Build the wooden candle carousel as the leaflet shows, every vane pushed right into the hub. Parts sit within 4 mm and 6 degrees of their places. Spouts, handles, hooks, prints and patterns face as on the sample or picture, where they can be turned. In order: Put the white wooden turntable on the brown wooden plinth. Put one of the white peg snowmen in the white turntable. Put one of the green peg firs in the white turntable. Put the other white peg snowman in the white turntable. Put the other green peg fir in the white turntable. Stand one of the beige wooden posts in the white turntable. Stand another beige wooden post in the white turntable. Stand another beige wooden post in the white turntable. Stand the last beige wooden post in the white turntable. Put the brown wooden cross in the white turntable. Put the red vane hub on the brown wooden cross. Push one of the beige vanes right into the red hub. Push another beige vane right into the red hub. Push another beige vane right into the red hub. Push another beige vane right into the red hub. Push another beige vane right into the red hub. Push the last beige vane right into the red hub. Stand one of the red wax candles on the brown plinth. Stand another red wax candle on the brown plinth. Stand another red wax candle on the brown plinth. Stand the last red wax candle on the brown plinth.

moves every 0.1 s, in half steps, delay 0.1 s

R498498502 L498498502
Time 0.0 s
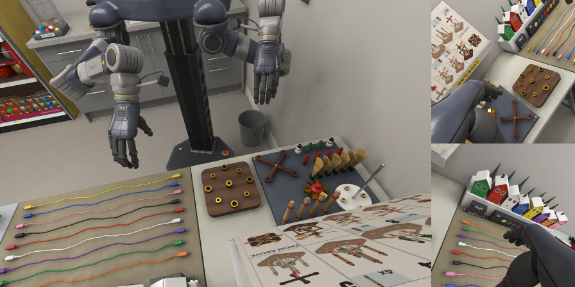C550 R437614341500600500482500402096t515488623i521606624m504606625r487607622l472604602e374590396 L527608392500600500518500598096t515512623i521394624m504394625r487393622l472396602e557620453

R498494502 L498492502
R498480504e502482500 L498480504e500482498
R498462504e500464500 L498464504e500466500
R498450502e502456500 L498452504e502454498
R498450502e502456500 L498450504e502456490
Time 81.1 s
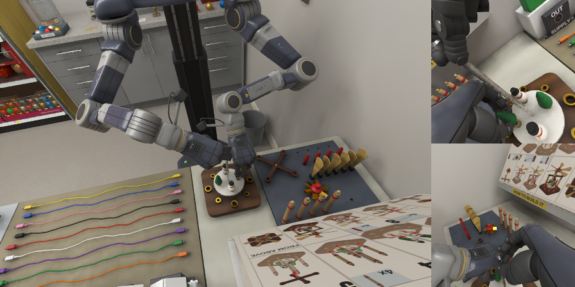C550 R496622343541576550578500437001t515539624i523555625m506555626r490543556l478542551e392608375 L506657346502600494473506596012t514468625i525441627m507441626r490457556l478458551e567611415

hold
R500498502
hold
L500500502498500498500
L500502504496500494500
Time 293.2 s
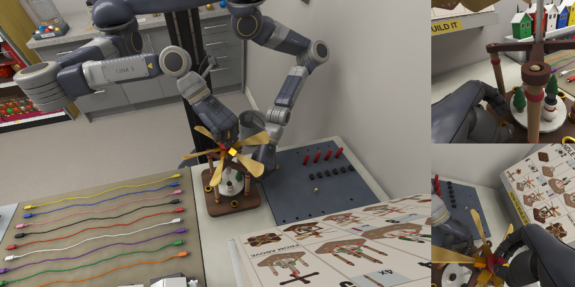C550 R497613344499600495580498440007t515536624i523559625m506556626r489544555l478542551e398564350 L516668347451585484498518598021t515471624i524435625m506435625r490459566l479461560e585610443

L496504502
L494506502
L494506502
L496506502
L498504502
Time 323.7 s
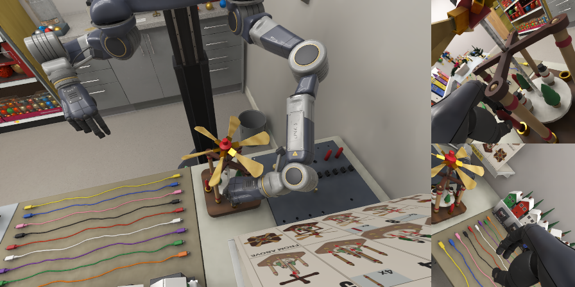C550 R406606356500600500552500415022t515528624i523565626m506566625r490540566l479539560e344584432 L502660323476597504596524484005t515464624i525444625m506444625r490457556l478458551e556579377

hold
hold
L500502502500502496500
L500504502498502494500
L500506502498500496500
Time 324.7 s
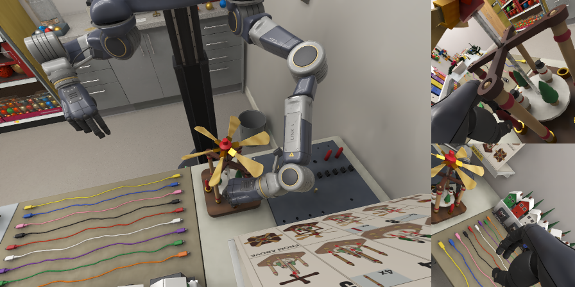C550 R406606356500600500552500415022t515528624i523565626m506566625r490540566l479539560e344584432 L502662323479598504596522484005t515464624i524444626m507444625r490457556l478458551e555580377

hold
L502506502t502481493i497510496m499508496
L502508502t502477491i497512495m499510495
L500512504t503476491i497513495m499511495
L500514504498500500500
L502516504
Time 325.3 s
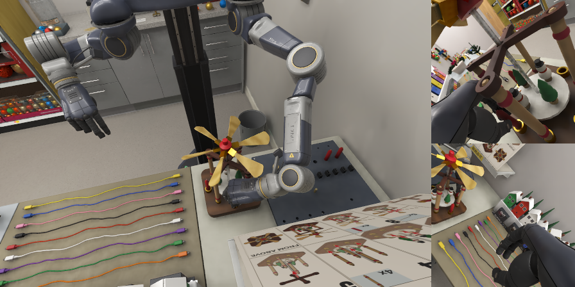C550 R406606356500600500552500415022t515528624i523565626m506566625r490540566l479539560e344584432 L502663323479598503596522484004t515463624i524443626m506445625r490457556l478458551e555581377

L502518504498500500500
L500518504
L500514504
hold
hold
L502514504t503475489i497516493m499512494
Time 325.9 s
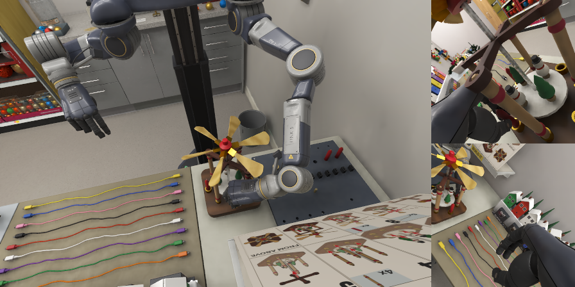C550 R406606356500600500552500415022t515528624i523565626m506566625r490540566l479539560e344584432 L502665323478598502596522483004t515462624i524443626m506445625r490457556l478458551e555582377

L502516504
Li496517493
Lt503477489i495514494m501510494
hold
hold
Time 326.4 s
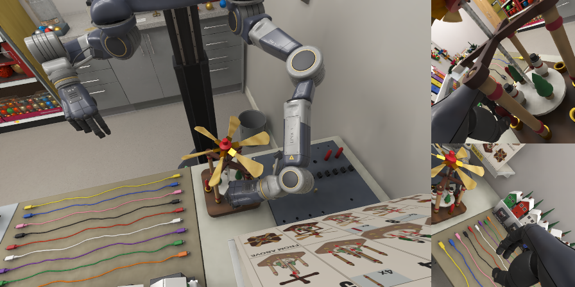C550 R407606356500600500552500415022t515528624i523565626m506566625r490540566l479539560e344584432 L503666323478598502596522484000t517457622i526441626m506448623r490457556l478458551e555583377

L496504504t500490496i497509497m499505498
L496498504t498500500i499502499m499500500
Lt498502500i499501499m499499500
L496498504t498503500i499499500m499497500
Lt499504500i499498500m499496500
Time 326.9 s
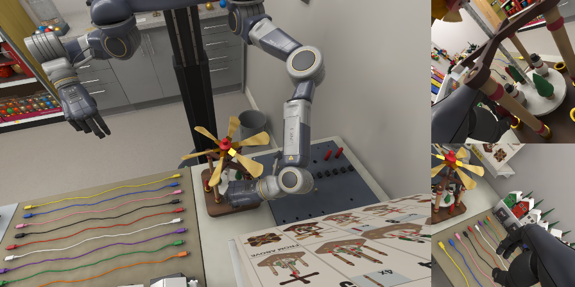C550 R407606356500600500552500415022t515528624i523565626m506566625r490540566l479539560e344584432 L502666323479598502596521483002t516460622i527439626m505447623r490457556l478458551e555582377

L498496504t499508501i500494499m500490501r500501502l500501501
L500486502t499510502i499495499m501487502r500503503l501502505
L502476502t500507501i498497499m501488501r500502506l500501503
L502470496t500504501i498500500m501495501r500501504l501502506
L500470488m501500500r500500503
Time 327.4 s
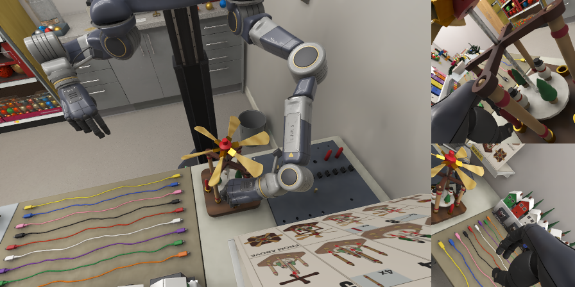C550 R406606356500600500552500415022t515528624i523565626m506566625r490540566l479539560e344584432 L502663323479598502596521483021t515470624i525434625m506433625r490460560l478460555e556580377

L499474468r500500502
L502480452t500501500m500502500r500500502l500500502
L515486464500492502500r500500502
L532490485500480502500r500500502
L548492504498470500500r500500502
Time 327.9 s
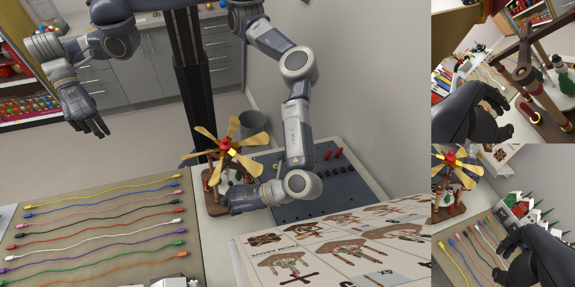C550 R406606356501600500552500415022t515528624i523565626m506566625r490540566l479539560e344584432 L505657314478597501597522490021t515471624i524435625m506435625r490460564l479461559e552580375

L555494518498466500500e579466541
L555496524498464500500e578468548
L551496526500464502500e570472552
L547498526500462502500
L545498527500462502500
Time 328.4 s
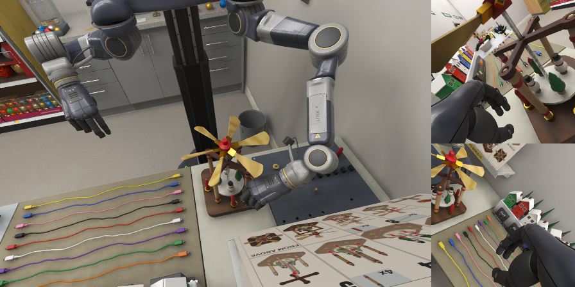C550 R407606356500600500552500415022t515528624i523565626m506566625r490540566l479539560e344584432 L519656319478597493595523523021t515471624i524435625m506435625r490460566l479461559e572572388

L545498529500464500500
L545498531500464500500
L547498530498464500500
L549498534498464502500
L559498540500468502500
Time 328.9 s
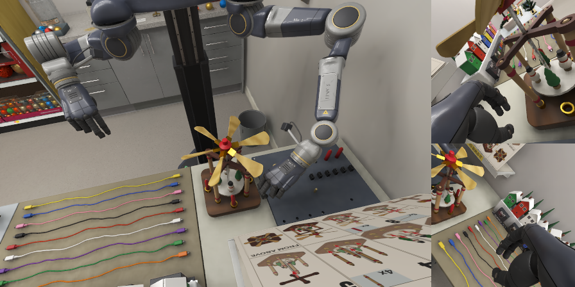C550 R407606356500600500552500415022t515528624i523565626m506566625r490540566l479539560e344584432 L530656326481597486583523551021t515471624i524435625m506435625r490460566l479461559e583568401

L572500546500476500500
L582500551500484500500
L590500553500490502500
L594500551500484502500
L594500547500474500500
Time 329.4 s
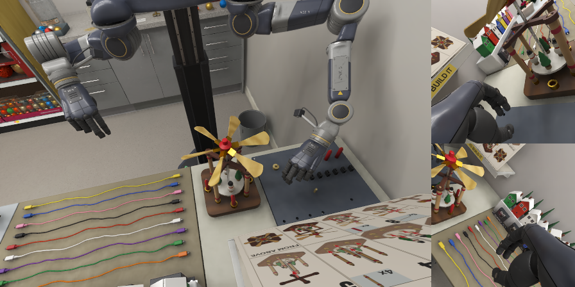C550 R407606356500600500552500415022t515528624i523565626m506566625r490540566l479539560e344584432 L552656338483597482571525566021t515471624i524435625m506435625r490460566l479461559e592566420

L587500541500468500500
L581502535500464500500
L579504533500462500500
L577504534500462502500
L577506536500464502500
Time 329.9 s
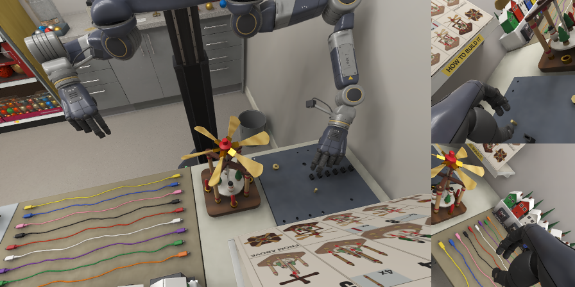C550 R407606356500600500552500415022t515528624i523565626m506566625r490540566l479539560e344584432 L575657348489597477546525585021t515471624i524435625m506435625r490460566l479461559e595566440

L579510533500464500500
L575510532500466500500
L565510530498468500500
L545506521498476500500
L524502511500486500500
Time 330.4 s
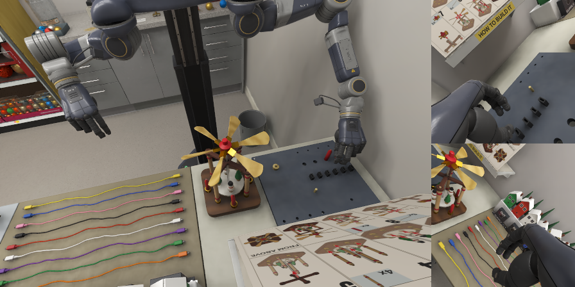C550 R407606356500600500552500415022t515528624i523565626m506566625r490540566l479539560e344584432 L595659356496597474517526595021t515471624i524435625m506435625r490460566l479461559e595569453

L510500506
hold
hold
hold
B499500500
B491500500
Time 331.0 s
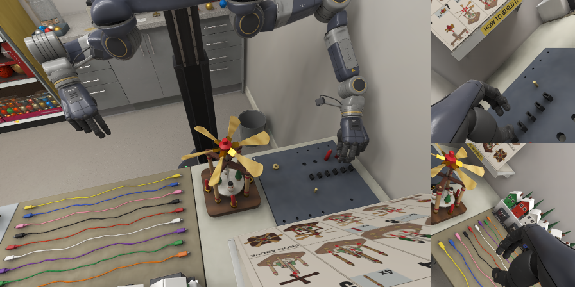C550 R407606356500600500552500415022t515528624i523565626m506566625r490540566l479539560e344584432 L598660357497597474513526596021t515471624i524435625m506435625r490460566l479461559e595570455

B477500500
L498496506 B468500500
B470500500
B483500500
hold
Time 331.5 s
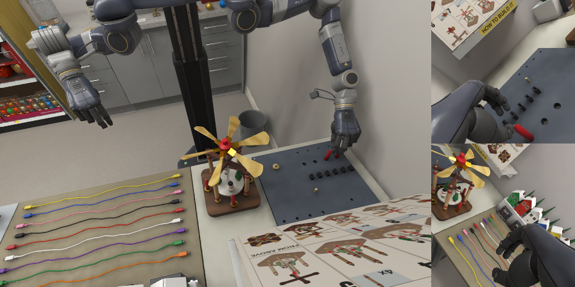C550 R404605370500600499552499415022t515528624i523565626m506566625r490540566l479539560e342584445 L595659371497596474513527595021t515471624i524435625m506435625r490460566l479461559e592570468

hold
hold
hold
hold
hold
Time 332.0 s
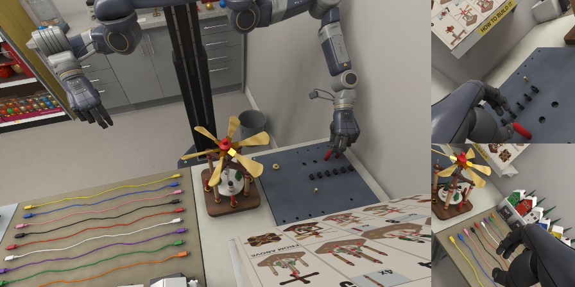C550 R405606367500600500552500415022t515528624i523565626m506566625r490540566l479539560e342584444 L595660368497597475513526596021t515471624i524435625m506435625r490460566l479461559e592570467

hold
hold
hold
L500508500
L498516502
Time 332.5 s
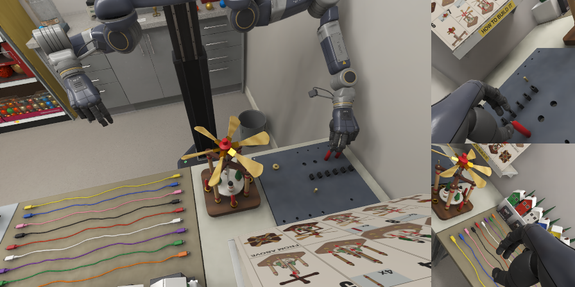C550 R405606368500600500552500415022t515528624i523565626m506566625r490540566l479539560e342584444 L595660369497597474513526596021t515471624i524435625m506435625r490460566l479461559e592570467

L498526504
L498534502
L498530500
L498522500
hold
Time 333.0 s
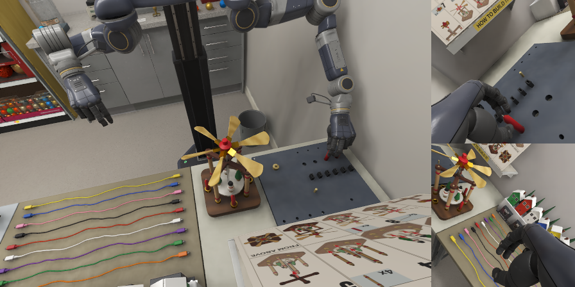C550 R404606368500600500552500415022t515528624i523565626m506566625r490540566l479539560e342584444 L595668369497597474513526596021t515471624i524435625m506435625r490460566l479461559e592577466

hold
hold
Lt500496500i500505500m500504500
hold
Lt500496500i500505500m500505500
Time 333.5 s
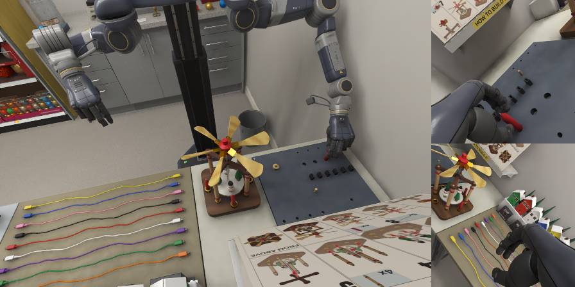C550 R404606368500600500552500415022t515528624i523565626m506566625r490540566l479539560e342584444 L595668369497597474513526596018t515470624i524437626m506437625r490460566l479461559e592578466

L498500502t500496500i500506500m500505500
Li500505500m500505500
Lt500497500i500506500m500505500
Lt500501500i499501499m500505500
Lt500497499i499502499m500501499
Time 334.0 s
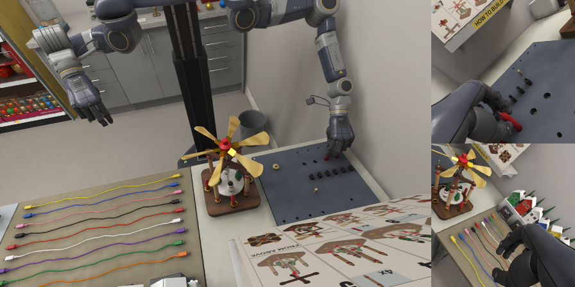C550 R404606368500600500552500415022t515528624i523565626m506566625r490540566l479539560e342584444 L595668369497597474513526596008t515467625i524444626m506444626r490460566l479461559e592578466

Lt501491497i499504498m500502498r500500499l500500499
Lt502487496i499506498m500502497r500500497l501500497
Lt501490498i499505499m500503499
Lm500503499r500500497
Lt501492498m500504499r500500497l501500498
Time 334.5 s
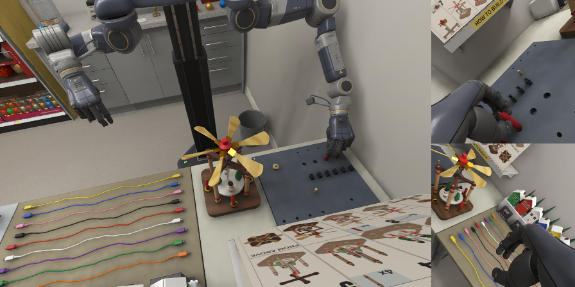C550 R404606368500600500552500415022t515528624i523565626m506566625r490540566l479539560e342584444 L595669369497597474513526596006t515465624i524444625m506444625r490460563l479461557e592578466

Li499506498m500504498l500500498
Lt501491497r500500497l500500498
L500492500r500500497l500500498
L500480500l500499498
L496468500t501490497m499505498r500499498l500499498
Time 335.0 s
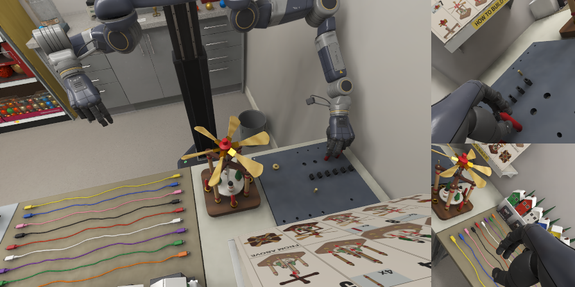C550 R404606368500600500552500415022t515528624i523565626m506566625r490540566l479539560e342584444 L595667369497597474513526596006t515465624i525444626m506444625r490460559l479461554e592576466

L492460500500502500500
L474462495500504500500l500499499
L444472486500508500500t502488497i498507498m500505498r499499499l500499499
L417482477500510500500
L403488471500510500500t502488496r499499499l500499499
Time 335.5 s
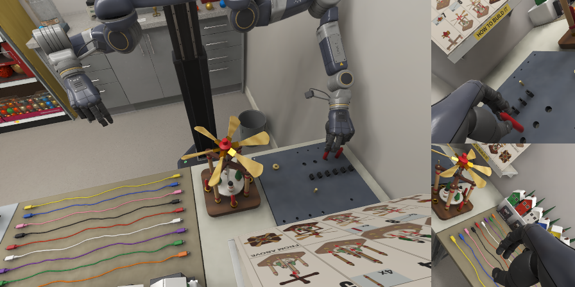C550 R404606368500600500552500415022t515528624i523565626m506566625r490540566l479539560e342584444 L587659367496597475517526595005t515464624i524444626m506445625r490459557l478459552e593568464

L395490469500512500500i498508497m500505498r500498499
L395490471500512500500t502488496
L395492471500512500500
L395492471500512500500
L395492471500512500500
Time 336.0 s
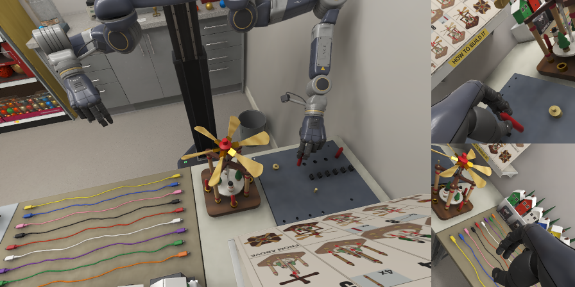C550 R404606368500600500552500415022t515528624i523565626m506566625r490540566l479539560e342584444 L558657358493597476528525593005t515464624i524445626m506445625r490457556l478458551e593567450

L395492469500512500500
L395494469500512500500
L397494471500510500500
L405498477500508500500e477506423
L423506482500506500500
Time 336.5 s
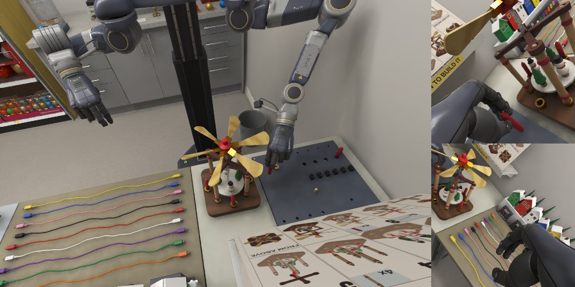C550 R404606368500600500552500415022t515528624i523565626m506566625r490540566l479539560e342584444 L530655350491597477537524590005t515464624i524445626m506445625r490457556l478458551e589569429

L442510490
L460508493
L476504497
L490502500
hold
